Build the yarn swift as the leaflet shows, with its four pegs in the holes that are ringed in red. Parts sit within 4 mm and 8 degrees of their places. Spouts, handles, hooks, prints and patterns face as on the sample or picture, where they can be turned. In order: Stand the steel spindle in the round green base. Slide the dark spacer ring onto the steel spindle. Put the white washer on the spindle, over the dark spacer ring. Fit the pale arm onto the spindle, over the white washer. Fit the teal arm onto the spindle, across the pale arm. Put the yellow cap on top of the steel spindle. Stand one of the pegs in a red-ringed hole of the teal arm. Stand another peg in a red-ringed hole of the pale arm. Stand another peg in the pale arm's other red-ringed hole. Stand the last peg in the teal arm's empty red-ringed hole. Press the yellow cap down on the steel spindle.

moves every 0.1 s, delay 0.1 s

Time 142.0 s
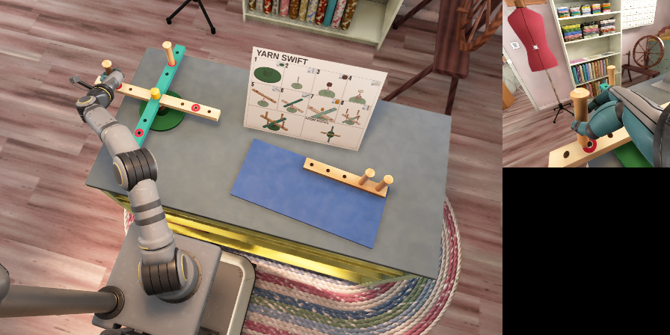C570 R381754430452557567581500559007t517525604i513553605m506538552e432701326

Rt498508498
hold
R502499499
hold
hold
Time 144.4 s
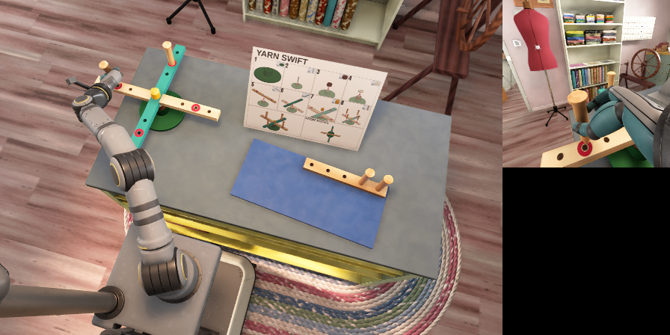C570 R382754430459563566580490559007t513525604i514553605m506538552e430702326

R500507500
R500508500
R500509500
R500509501500500499500
R498509501498500496500
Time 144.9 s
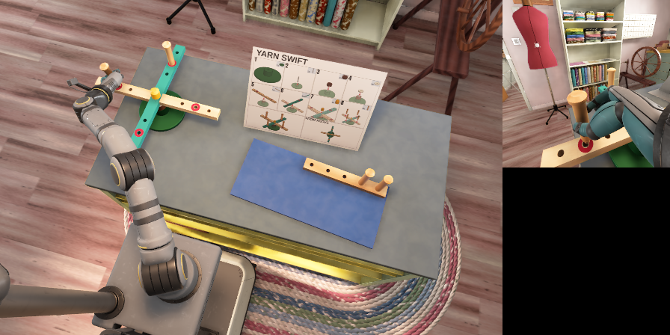C570 R381757430459563566581492559007t513525604i514553605m506538552e429704327

R496508502497500493500
R495507502497500492500
R496506501497501492500
R498504501t501511497i501488496
Rt501513496i501486495
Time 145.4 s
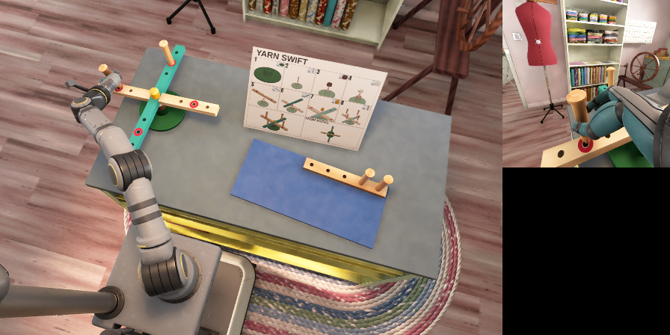C570 R380760430465568564580486559007t514525604i514553605m506538552e426709328

Rt501515495i502484494
Rt501518494i502482493
Rt501520493i503481492
Rt501520492i503480491
hold
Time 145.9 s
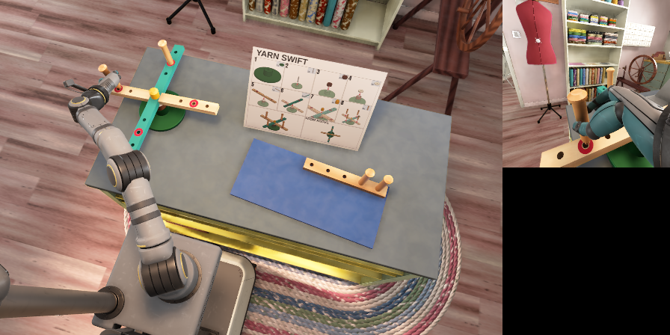C570 R379760430466569564580485558006t515526604i513552605m506538552e425709328

hold
R502500499500500502500
R503499499501499504500
R504496499501499507500
R505494498502500509500
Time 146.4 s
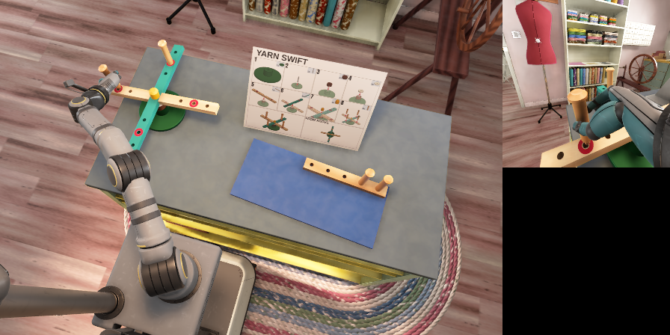C570 R379760430465569564580486559006t515526604i513552605m506538552e426708328

R506493497502500510500t500517494i502483493
R506492497502500510500t500510497i501489497
R505493498502500509500t500508498i501492498
R504494498502500507500
hold
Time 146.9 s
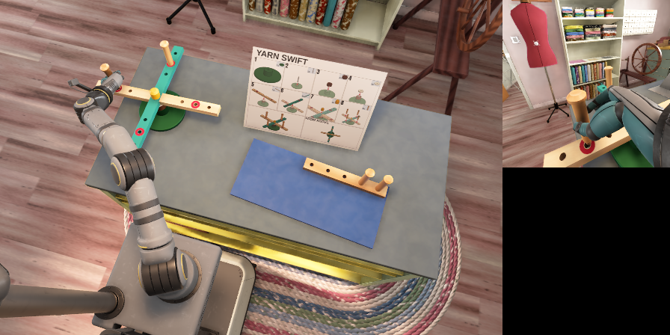C570 R381758430457562565581495559007t513525604i513553605m506538552e430704327

hold
R501499500500500501500
hold
hold
hold
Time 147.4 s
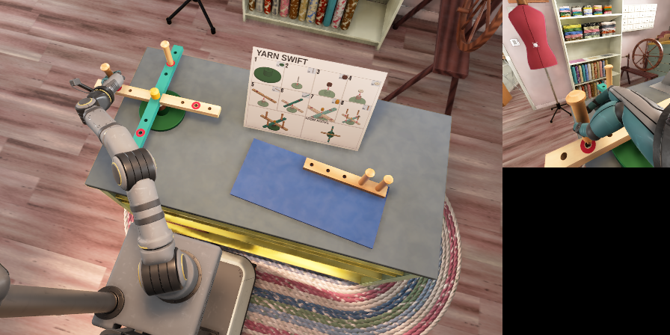C570 R381757429454560566581497559007t513525604i513553605m506538552e431703327

hold
R501498499500500501500
R501496499501500502500
R501493498501500503500
R501492498502500504500
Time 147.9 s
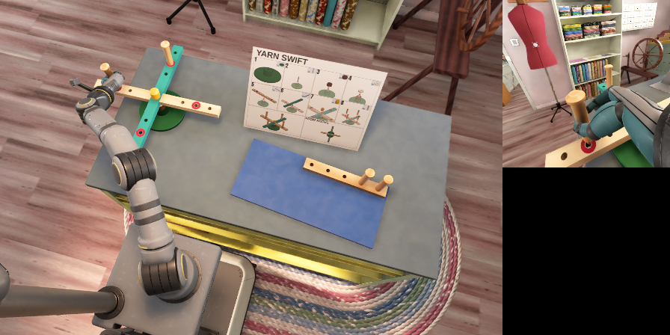C570 R381756429454559566581498559007t513525604i513553605m506538552e431702327

R501492498
R501493498501500503500
R501495499501500502500
hold
hold
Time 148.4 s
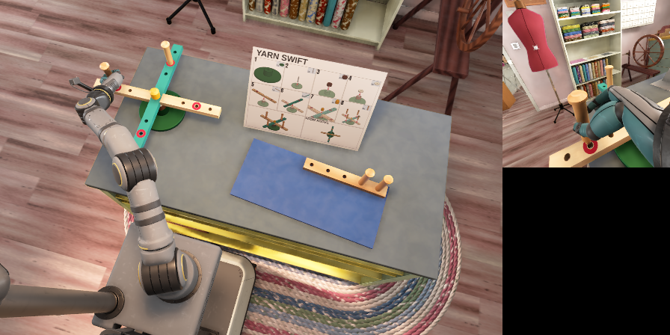C570 R381754429451556567581500559007t513525604i513553605m506538552e432701326

hold
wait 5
R501500499499500499500
R500501499
R500503499498500498500
R500505499498500497500
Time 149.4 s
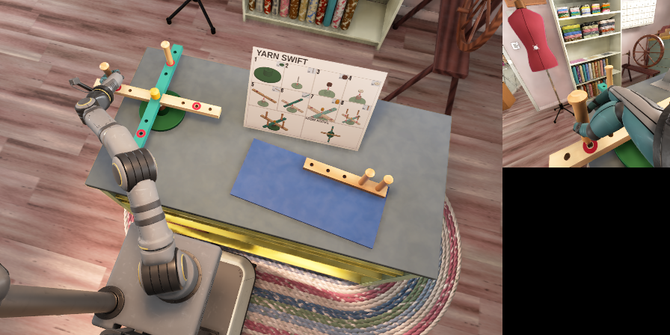C570 R381754428452557567581500559007t513525604i513553605m506538552e432701326

R501507500
R501508500
R501508500
R500508500500500498500
R498508501498500495500
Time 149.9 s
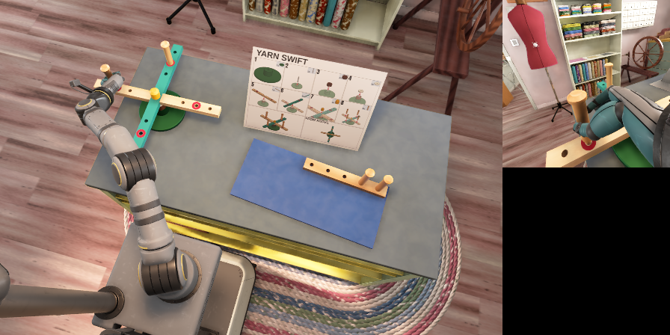C570 R381758428453559566581499559007t513525604i513553605m506538552e431703327

R495508501497500492500
R494507501497500492500
R495505501498500493500
hold
R500501500499500498500t501508498
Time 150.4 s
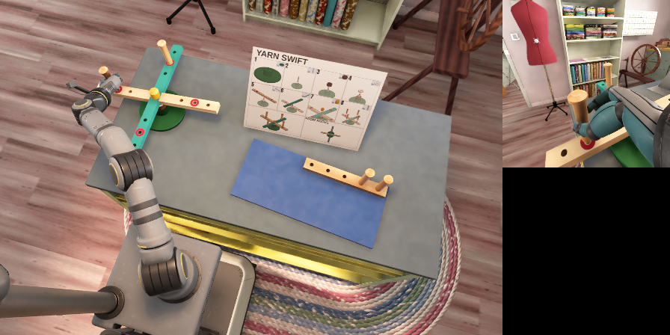C570 R379760429460565564581492559007t513525604i513553605m506538552e427706328

R501501500t502511497i502489496
Rt502513496i503486495
Rt502515495i503485494
Rt501518494i502483494
Rt501516495i502485495
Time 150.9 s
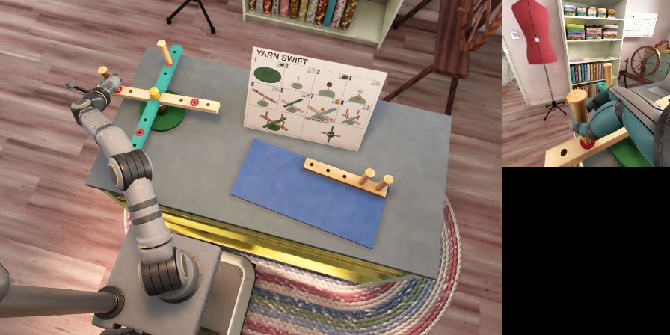C570 R379761429460566564581492559007t514525604i514552605m506538552e427707328

Rt500509498i501492498
Rt501511497i502490497
Rt500508498i500492497
R501501500500500499500
R501504500499500498500
R500507500498500497500
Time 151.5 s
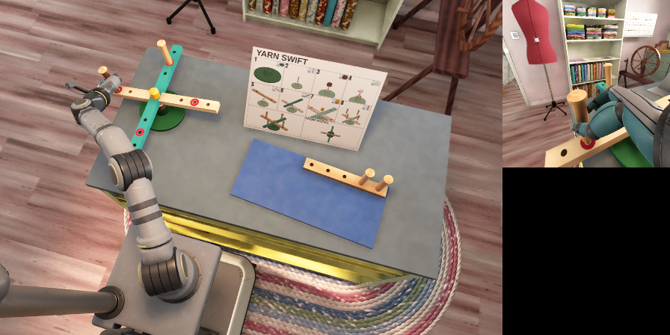C570 R379761429460566564581492559007t514525604i513552605m506538552e427707328

R500510501497501496500t501511497i502489497
R499512501497500495500t500513496i502487496
R499514501496500494500t500516495i503485495
R500516500497500495500t499518494i503483494
R501517500t499520493i503481492
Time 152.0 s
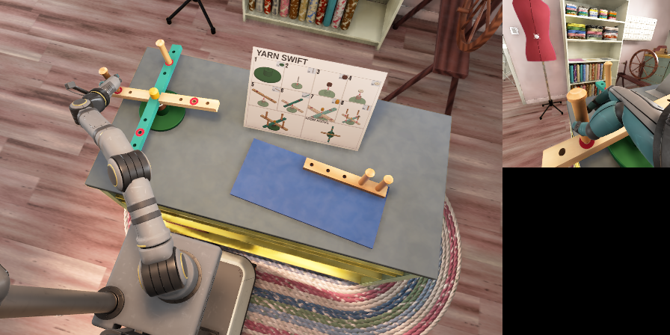C570 R378764429465571562580489559007t516526604i514552605m506538552e425710329

R502517500498500498500t498520492i502480491
R502515500498500498500
R502512500
hold
hold
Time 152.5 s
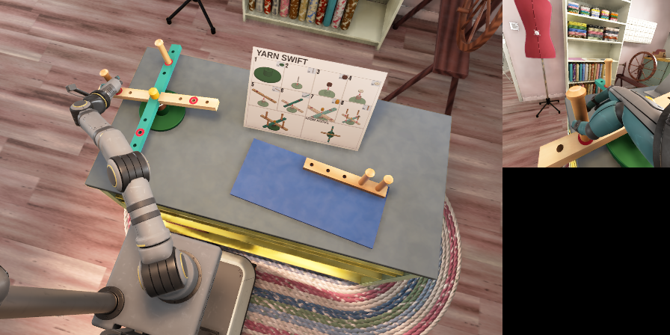C570 R378767429467572561580487559006t518526604i516551605m506538552e424712329

R502509501
hold
hold
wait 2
R502504499502500501500
R503501498506499503500
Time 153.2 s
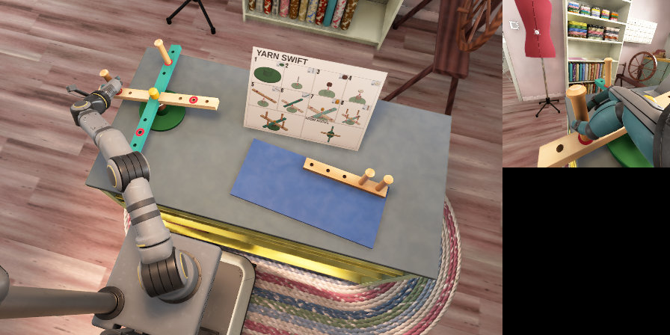C570 R378768429467572560580487559005t518526604i516551604m506538552e424713329

R503496497509499506500
R504492496511498508500t497515495i500485494
R505488496510499510500t499505499i499495499
R507486497508499511500t501500500i501500500
R508487498505500511500t501499500i501501500
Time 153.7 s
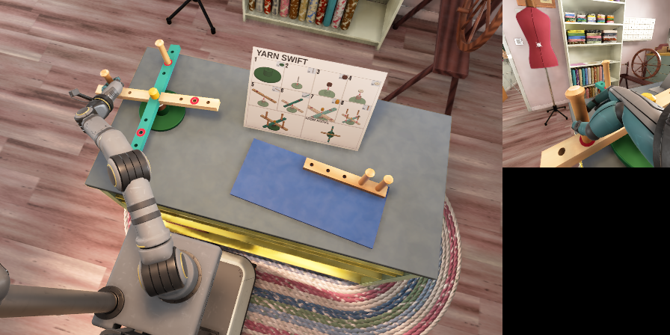C570 R379765428459561568580488559007t516525604i515552605m506538552e426708328

R507488498503500510500t501499500i501501500
Rt500498500i500502500
R503494499t499493500i500506500m500500502
R503495497t497491500i499509500m500499505
R505494494t497493500i498507500m500499507
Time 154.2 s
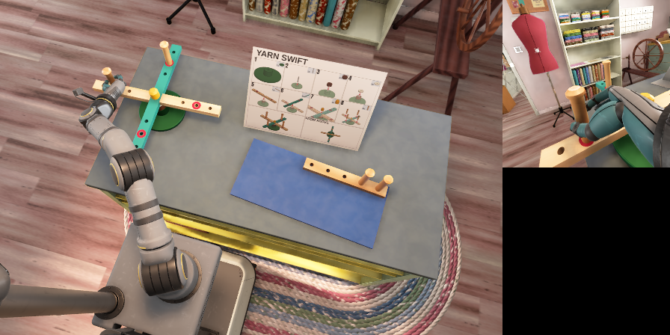C570 R381761427454554570581494558016t517519604i516558605m506537554e429703327

R508493488t496497500i497505500m500499506
R512491484m500500505
R514489481
R514488481m500500502
R512490484
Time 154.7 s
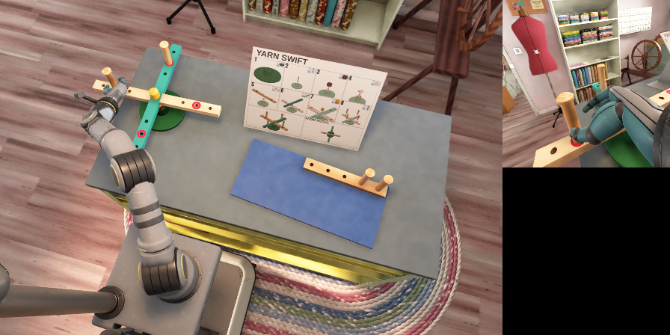C570 R384758422453554570581494558021t513516604i513563605m506537561e432698324

R510492488
R506495492
hold
hold
hold
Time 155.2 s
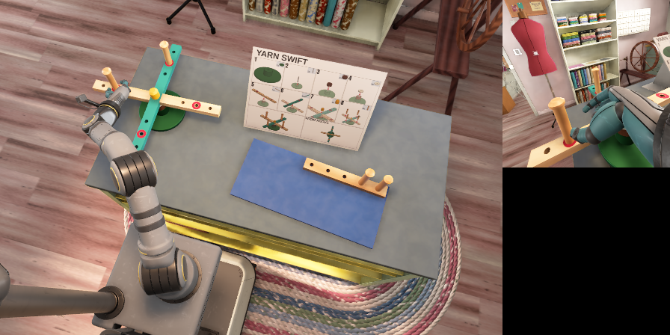C570 R387756418454554570581494558021t513516604i513563605m506536562e435692321

hold
R505499498500501500500
R511499496500503500500
R522498491500506500500
R532497486500509501500
R544497480500512501500
R554497475500515501500
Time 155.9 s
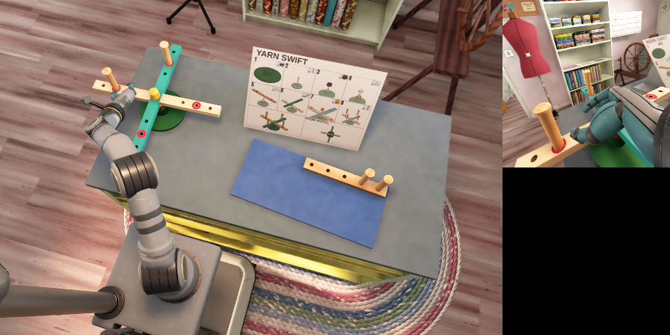C570 R394755415458554573585495553021t513516604i513563605m506536562e436690319

R562498473499516500500e517480481
R565499472499517500500
R566500472499518500500
R566501472499518500500
R566502472499518500500
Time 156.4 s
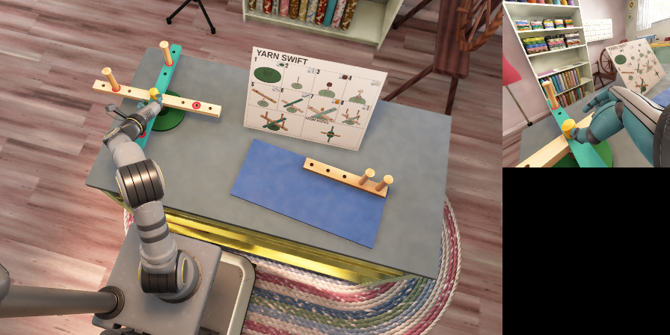C570 R423755404477554581595496530021t513516604i513563605m506536562e443681310

R566503472499518500500
R566504473499517501500
R566505473499517501500
R566504473500516501500
R566505473500516500500
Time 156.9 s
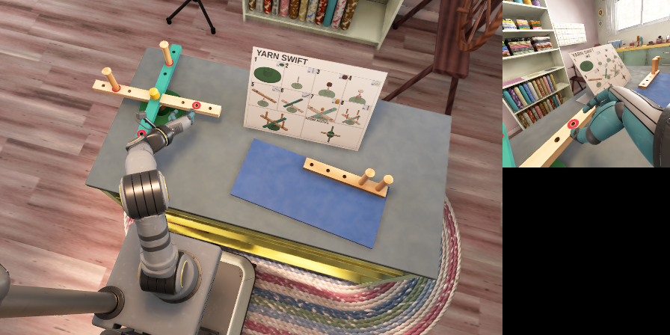C570 R447756395494555583600497509021t513516604i513563605m506536562e447677304

R566505473500516500500
R566505473499515500500
R565505473499515501500
R565505473499514501500
R566505472500514501500
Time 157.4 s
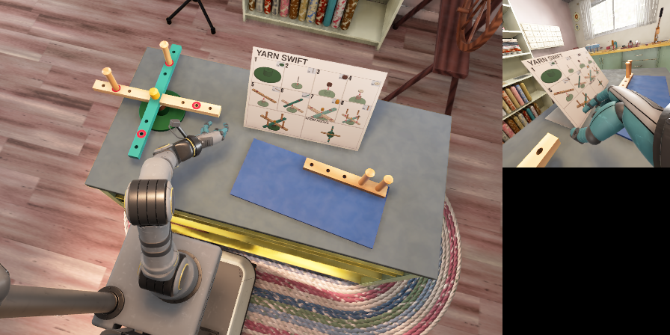C570 R475758385512556582599497488021t513516604i513563605m506536562e451675299

R566504472500513500500
R566505472500512500500
R565504472499512500500
R565504472499511501500
R565504472500511501500
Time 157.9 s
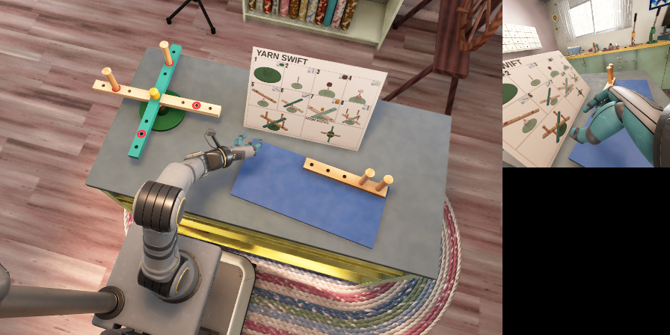C570 R502760374525556579596498471021t513516604i513563605m506536562e456674297

R565504471500510501500
R565504471500509500500
R565503471500509500500
R566503471500508500500
R566503470500508501500
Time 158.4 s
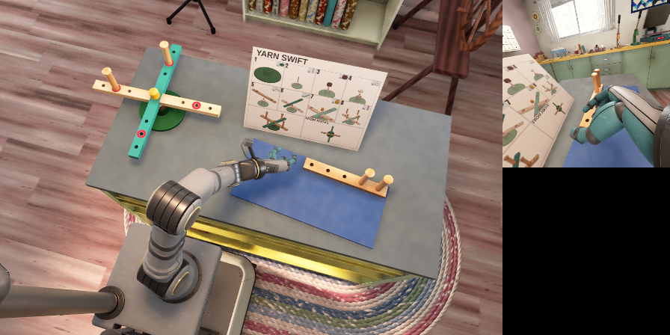C570 R532762362536556574590499457021t513516604i513563605m506536562e464676297

R566504470499507501500e527509498
R565504470500507501500
R565504470500506500500
R565505470500506500500
R565505470500505500500
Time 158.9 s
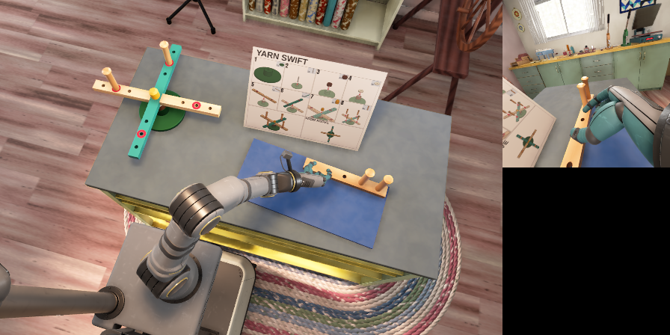C570 R556763351542557571586500450021t513516604i513563605m506536562e473679297

R563507472500505501500
R558508476500504501500
R549509481
R538509487500502500500
R525509493
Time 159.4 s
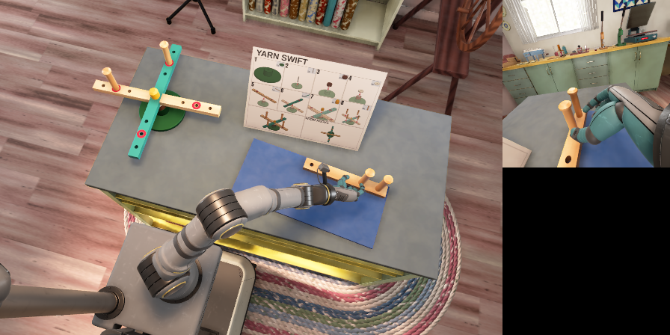C570 R582767341545557568583500445021t513516604i513563605m506536562e487689297

R515507498
R507505500500501500500
hold
hold
hold
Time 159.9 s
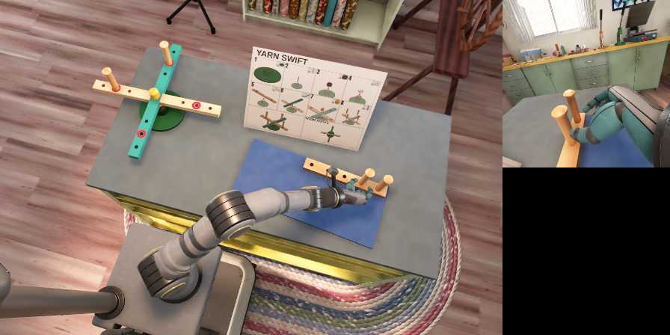C570 R586769341546557568583500444021t513516604i513563605m506536562e489691298

hold
hold
hold
R499500501
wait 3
R502503503
R504507507
R509514513
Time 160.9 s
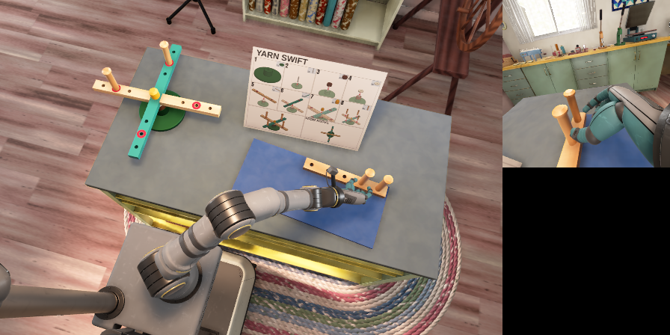C570 R585769341546557568583500444021t513516604i513563605m506536562e489692298

R512518518
R513520520
R512517518
R509512513
R505508508
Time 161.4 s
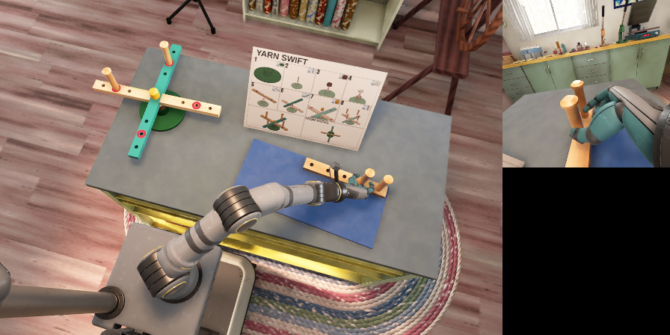C570 R590776348546557568583500444021t513516604i513563605m506536562e493701304

R503504504
hold
hold
Rt500502500i500498500
Rt500504500i500496500
Rt500504500
